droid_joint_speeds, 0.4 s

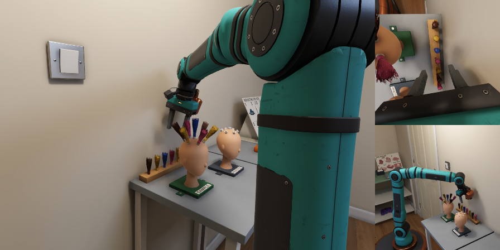R joints 7 1 97 10 74 39, 700 -43 176, 14 15 -98, 73 66 21, 53. Camera -81 214 368, 91 -35 -21, -35 -94 5

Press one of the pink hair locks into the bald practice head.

[0.00, 0.03, 0.14, -0.03, -0.19, 0.14, 0.52]
